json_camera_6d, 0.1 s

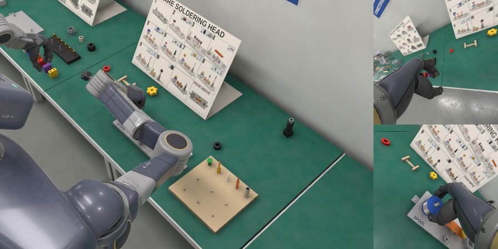R -188 -47 1436, -1 67 74, 61 -59 54, 42, tips 15 18 124, 24 75 126, 6 75 125, -10 43 56, -22 42 51. L -470 -201 1398, 0 67 74, -30 71 -64, 33, tips 15 -23 125, 23 -70 125, 7 -70 126, -10 -40 66, -21 -39 60. Base. Camera 1097, 0 -67 -74
{"right": {"position": [-0.188, -0.047, 1.436], "rotation": [-0.796, -0.457, 0.397, 0.605, -0.587, 0.537], "gripper": 0.042, "thumb": [0.015, 0.018, 0.124], "index": [0.024, 0.075, 0.126], "middle": [0.006, 0.075, 0.125], "ring": [-0.010, 0.043, 0.056], "little": [-0.022, 0.042, 0.051]}, "left": {"position": [-0.470, -0.201, 1.398], "rotation": [0.952, 0.224, -0.207, -0.305, 0.708, -0.637], "gripper": 0.033, "thumb": [0.015, -0.023, 0.125], "index": [0.023, -0.070, 0.125], "middle": [0.007, -0.070, 0.126], "ring": [-0.010, -0.040, 0.066], "little": [-0.021, -0.039, 0.060]}, "base": [0.000, 0.000, 0.000]}

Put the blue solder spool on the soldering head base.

{"right": {"position": [-0.188, -0.045, 1.439], "rotation": [-0.796, -0.458, 0.397, 0.606, -0.587, 0.537], "gripper": 0.028, "thumb": [0.016, 0.038, 0.120], "index": [0.023, 0.065, 0.124], "middle": [0.006, 0.064, 0.122], "ring": [-0.011, 0.043, 0.056], "little": [-0.021, 0.042, 0.051]}, "left": {"position": [-0.470, -0.201, 1.398], "rotation": [0.952, 0.224, -0.207, -0.305, 0.708, -0.637], "gripper": 0.032, "thumb": [0.015, -0.023, 0.124], "index": [0.023, -0.070, 0.125], "middle": [0.007, -0.070, 0.126], "ring": [-0.010, -0.040, 0.066], "little": [-0.021, -0.039, 0.060]}, "base": [0.000, 0.000, 0.000]}
